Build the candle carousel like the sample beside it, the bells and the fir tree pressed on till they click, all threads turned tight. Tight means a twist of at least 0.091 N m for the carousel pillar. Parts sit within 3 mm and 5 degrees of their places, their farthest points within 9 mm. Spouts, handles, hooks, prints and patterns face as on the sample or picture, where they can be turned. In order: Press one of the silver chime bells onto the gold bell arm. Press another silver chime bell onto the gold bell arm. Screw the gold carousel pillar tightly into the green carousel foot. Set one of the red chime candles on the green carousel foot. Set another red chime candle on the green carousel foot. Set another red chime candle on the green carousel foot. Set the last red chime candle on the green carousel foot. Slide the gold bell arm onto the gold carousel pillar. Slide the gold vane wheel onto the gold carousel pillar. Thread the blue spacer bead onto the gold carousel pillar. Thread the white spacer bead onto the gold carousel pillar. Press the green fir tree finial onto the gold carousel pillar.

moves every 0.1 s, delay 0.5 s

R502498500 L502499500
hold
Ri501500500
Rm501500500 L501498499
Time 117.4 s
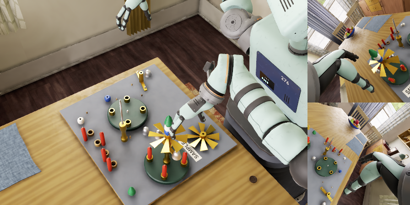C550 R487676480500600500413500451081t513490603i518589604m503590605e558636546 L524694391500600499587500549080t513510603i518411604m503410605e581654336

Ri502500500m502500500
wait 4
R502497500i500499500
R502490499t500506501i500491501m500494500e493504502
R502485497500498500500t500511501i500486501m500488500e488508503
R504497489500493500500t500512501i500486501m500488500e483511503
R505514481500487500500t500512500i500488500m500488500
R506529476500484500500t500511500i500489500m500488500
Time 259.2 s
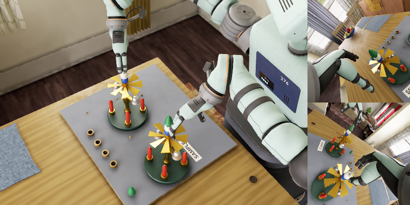C550 R477695452501600498499498400036t512515605i520563606m505563606e517659535 L524694390500600499587500549080t513510603i518411604m503410605e581654336

Re503485493
Re503485493
Re504482492
Re504482491
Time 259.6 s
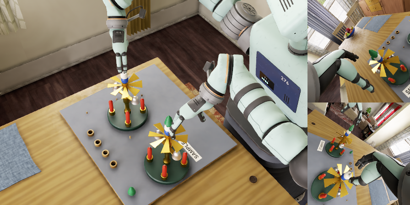C550 R477695452501600498499498400036t512515605i520563606m505563606e519653534 L524694391500600499587500549080t513510603i518411604m503410605e581654336

hold
hold
hold
hold
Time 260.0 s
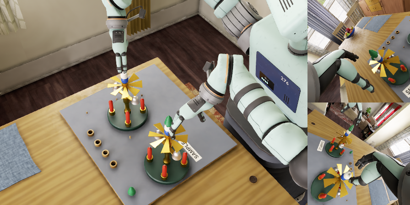C550 R477695452501600498499498400036t512515605i520563606m505563606e521647532 L524694390500600499587500549080t513510603i518411604m503410605e581654336

hold
R502489499i500501500
R503482495500499500500e497499495
R504491479500496500500e488501484
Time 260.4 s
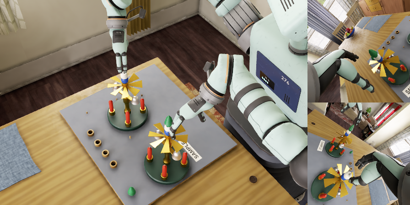C550 R477695452501600498499498400036t512515605i520563606m505563606e523643531 L524694391500600499587500549080t513510603i518411604m503410605e581654336

R505505463500492500500e479503472
R505517455500491500500e475507466
R505525454500492501500e474514466
R507528456500492501500e474520466
R507528457500493501500e476523466
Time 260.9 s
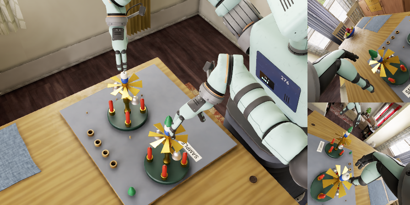C550 R478691451501600498499498400037t512514605i520564606m505563606e523642530 L524694391500600499587500549080t513510603i518411604m503410605e581654336

R507528456499494501500e477527463
R506529456499494500500e479531462
R505529456499494500500e482535460
R505529456499495501500e487530458
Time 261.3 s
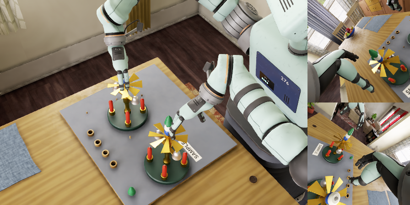C550 R479698433501600499512499401037t512514605i520564606m505564606e513645517 L524694390500600499587500549080t513510603i518411604m503410605e581654336

R506529456500494501500e491533455
R506527456500493502500
R506528456499492502500
R505529456499491501500e505539446
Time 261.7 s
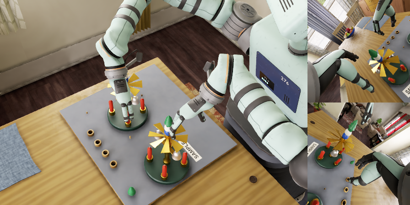C550 R481711414501600500522499402037t512514605i520564606m505564606e503656502 L524694391500600499587500549080t513510603i518411604m503410605e581654336

R504531459500490501500e512544447
R503532465500491502500e518541449
R503527478500493502500e518531462
R503520490500495501500
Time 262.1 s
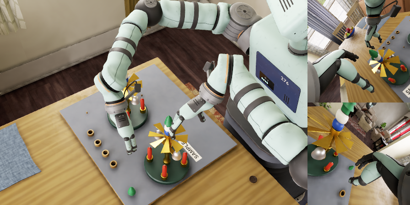C550 R483724394501600500531500405037t512514605i520564606m505564606e499670483 L524694390500600499587500549080t513510603i518411604m503410605e581654336

R502510498
hold
R501499501
hold
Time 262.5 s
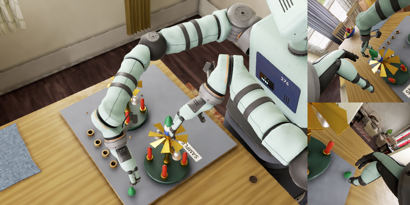C550 R484738376501600500545500411037t512514605i520564606m505564606e503686460 L524694390500600499587500549080t513510603i518411604m503410605e581654336

hold
hold
hold
R501497502
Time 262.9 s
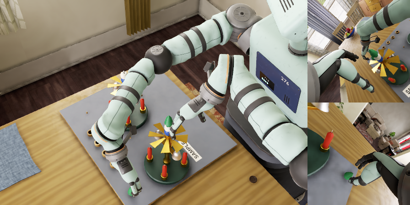C550 R484744373500600500549500413037t512514605i520564606m505564606e506691455 L524694390500600499587500548080t513510603i518411604m503410605e581654336

R501498503
R501498502
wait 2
R502506501t500504500i500496500m500496500
R503513501t500507500i500494500m500494500
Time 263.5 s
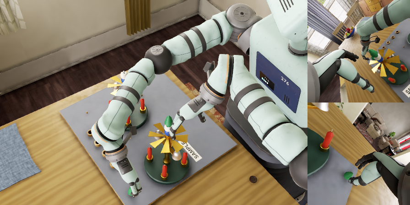C550 R484744373500600500549500413037t512514605i520564606m505564606e506691455 L524694390500600500587500549080t513510603i518411604m503410605e581654336

R502516502i500494500m500494500
R501516502t500506500i500494500m500494500
R502512501t500506500i500494500m500494500
R502506501t500506500i500494500m500494500
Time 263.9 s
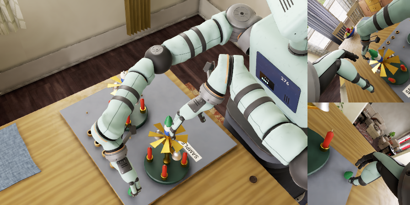C550 R484744373500600500549500413037t512514605i520564606m505564606e506691455 L524694390500600500587500549080t513510603i518411604m503410605e581654336

R502501501t500506499i500494499m500493499
Rt500501499i500494499m500498499
Ri500496500
Rt500507498i499499499m500496498
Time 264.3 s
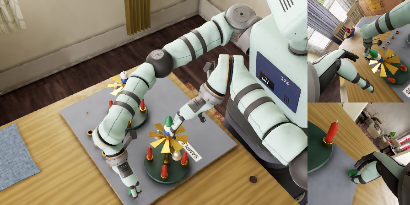C550 R484751373500600500549500413024t513521605i520558606m505557606e507696454 L524694390500600500587500549080t513510603i518411604m503410605e581654336

Rt501512497i499498499m500495498
hold
R501497502t501512497i499496499m499493498
R502490501t501513497i499495499m499492497
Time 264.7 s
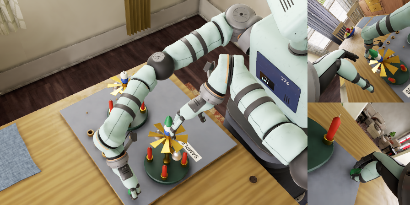C550 R484753373500600500549500413015t513524605i521551605m506553606e508697453 L524694390500600500587500549080t513510603i518411604m503410605e581654336

R502480501t501513496i499494498
R501466503500501500500m500491496
R501455506500502500500
R501449510500503500500t501514496e490471516
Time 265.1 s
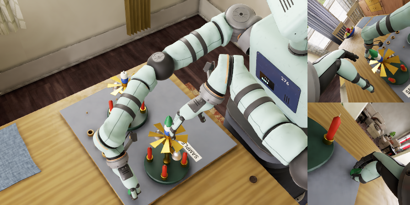C550 R484753373500600500549500413014t513525604i520551605m506553606e508697453 L524694390500600500587500549080t513510603i518411604m503410605e581654336

R501449515500505500500t502515495i498494498m499490496e489469521
R499453523500507500500t502517494i498493497m499489495e489472530
R498459532500510499500t502518494i498492497e490475539
R497467540500513499500
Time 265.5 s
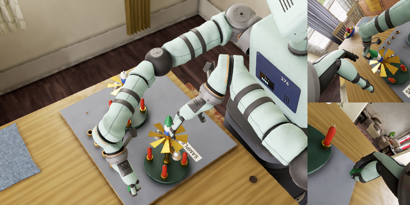C550 R484745373500600500548500412013t513526604i520551605m505553606e506693456 L524694390500600500587500549080t513510603i518411604m503410605e581654336

R497473546500514500500
R497477549500515499500
R497478549500515499500
R496478549500515499500
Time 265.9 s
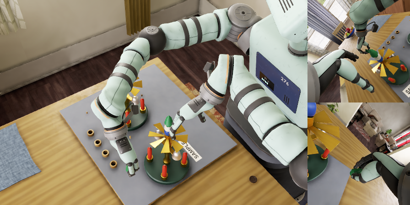C550 R484724380499600500541500409012t513527604i520550605m505552606e501679467 L524694390500600500587500548080t513510603i518411604m503410605e581654336

R496479549501515499500e512482546
R497478549501515499500
R496477549500515500500
R496477549500515500500
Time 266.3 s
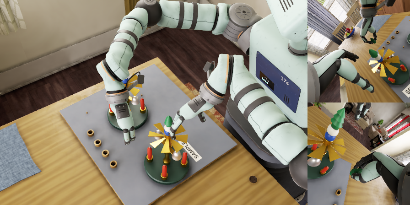C550 R482712399499600499521500402012t513527604i520550605m505553606e499669491 L524694390500600500587500548080t513510603i518411604m503410605e581654336

R496478548501515499500
R496480547501515499500
R496484544501514500500
R497494533501510500500
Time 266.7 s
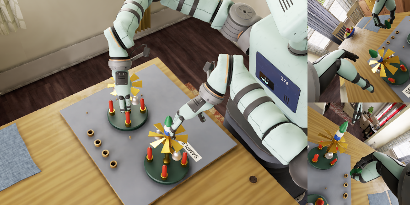C550 R481703421500600499498499400012t513527604i520550605m505553606e504662513 L524694390500600500587500549080t513510603i518411604m503410605e581654336

R499503519501506500500
R500504508501503500500t501514495i499494498
Rt500512497i499495499m500491496
R501498500
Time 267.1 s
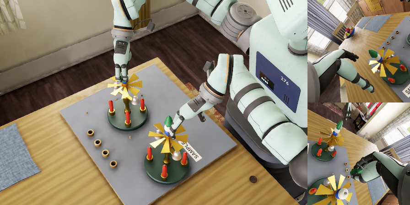C550 R479694442500600499475499403012t513527604i520550605m505553606e515658531 L524694391500600499587500548080t513510603i518411604m503410605e581654336

hold
hold
hold
R501498499
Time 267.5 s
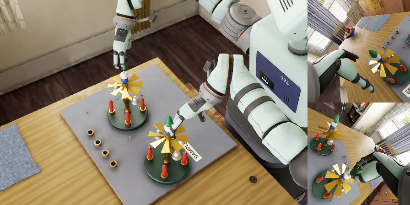C550 R478694452500600500465500406012t513527604i520550605m505553606e520658538 L524694391500600499587500549080t513510603i518411604m503410605e581654336

R502499498
R502499498
hold
hold
